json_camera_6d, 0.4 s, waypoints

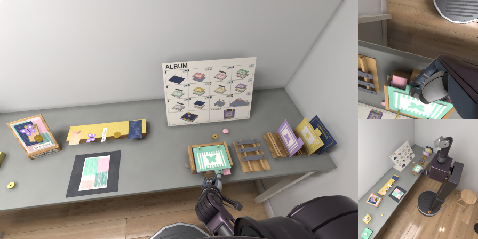R 152 210 678, 39 -62 68, -12 70 71, 1, tips 12 31 104, 19 42 106, 5 45 105, -9 36 47, -19 35 43. Base. Camera 1576, 0 -59 -81
{"arm": {"position": [0.152, 0.210, 0.678], "rotation": [0.915, 0.353, -0.196, -0.117, 0.697, 0.707], "gripper": 0.001, "thumb": [0.012, 0.031, 0.104], "index": [0.019, 0.042, 0.106], "middle": [0.005, 0.045, 0.105], "ring": [-0.009, 0.036, 0.047], "little": [-0.019, 0.035, 0.043]}, "base": [0.000, 0.000, 0.000]}

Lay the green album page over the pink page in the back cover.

{"arm": {"position": [0.168, 0.227, 0.668], "rotation": [0.943, 0.267, -0.198, -0.045, 0.693, 0.719], "gripper": 0.014, "thumb": [0.012, 0.027, 0.105], "index": [0.020, 0.054, 0.106], "middle": [0.005, 0.052, 0.105], "ring": [-0.009, 0.034, 0.052], "little": [-0.018, 0.034, 0.046]}, "base": [0.000, 0.000, 0.000]}
